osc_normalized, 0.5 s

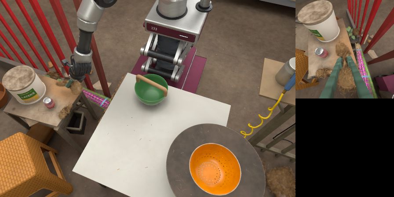R 539 -403 564, -2 -55 -83, -100 4 0, 12. Camera 1014 253 1519, -49 -20 -85, -37 93 0

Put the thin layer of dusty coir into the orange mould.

[0.004, 0.019, 0.021, -0.004, 0.011, -0.002, 0.88]
